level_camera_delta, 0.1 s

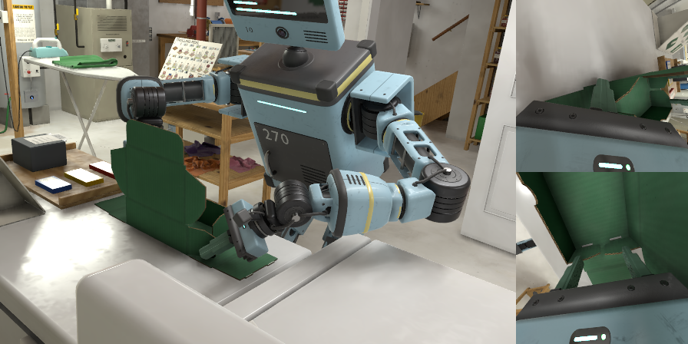R -236 440 1112, 0 100 -2, -65 -1 -76, 71. L -72 490 895, -79 61 9, -33 -55 77, 0. Base. Camera 517, 2 33 94, 100 -7 0

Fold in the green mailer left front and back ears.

R499516500502500499501 L503501528494492490501 B500500500
